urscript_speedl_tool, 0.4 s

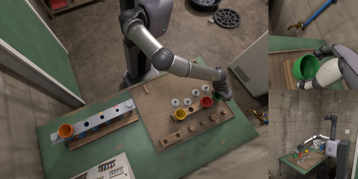R 460 772 252, 0 100 1, 85 1 -52, 56, tips 13 4 105, 20 73 105, 5 71 106, -8 34 56. Base. Camera 869, -3 93 36, 100 3 0

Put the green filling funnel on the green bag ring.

speedl(in_tool([0.001, 0.000, -0.006, 0.00, 0.00, 0.00]), a=5)
rq_move(137)
set_thumb([0.003, 0.051, -0.005])
set_index([-0.001, -0.026, -0.001])
set_middle([0.000, -0.015, -0.005])
set_ring([0.000, 0.000, -0.007])
set_base([0.000, 0.000, 0.000])
